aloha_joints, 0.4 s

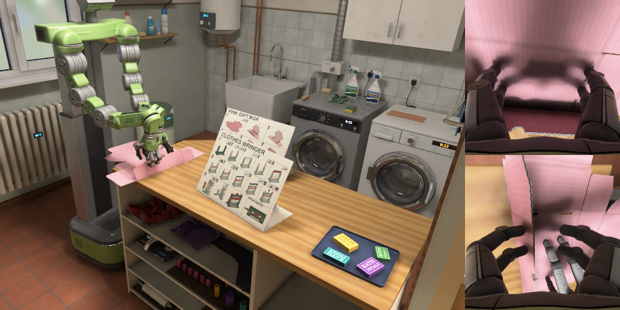R joints -1 17 34 55 79 -165 -93, 536 -181 902, -21 4 -98, -96 17 21, 48, tips 19 -32 131, 18 32 131, -18 32 131, -18 -33 131. L joints -31 12 35 57 40 -123 -25, 519 -60 865, 8 -1 -100, 14 99 0, 126, tips 19 75 146, 18 -75 146, -18 -73 147, -18 73 146. Torso joints 749. Base. Camera 1712 -1411 1739, -44 79 -43, 86 50 4
[-0.549, 0.202, 0.614, 0.991, 0.706, -2.138, -0.432, 1.00, 0.019, 0.075, 0.146, 0.018, -0.075, 0.146, -0.018, -0.073, 0.147, -0.018, 0.073, 0.146, -0.013, 0.294, 0.600, 0.966, 1.372, -2.888, -1.615, 0.38, 0.019, -0.032, 0.131, 0.018, 0.032, 0.131, -0.018, 0.032, 0.131, -0.018, -0.033, 0.131, 0.749, 0.000, 0.000, 0.000]

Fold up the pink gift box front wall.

[-0.579, 0.089, 0.564, 1.205, 0.564, -1.999, -0.491, 0.94, 0.018, 0.073, 0.147, 0.018, -0.072, 0.147, -0.018, -0.073, 0.147, -0.018, 0.074, 0.147, -0.011, 0.135, 0.759, 0.924, 1.275, -2.774, -1.674, 0.39, 0.019, -0.032, 0.131, 0.018, 0.033, 0.131, -0.018, 0.033, 0.131, -0.018, -0.027, 0.130, 0.750, 0.000, 0.000, 0.000]
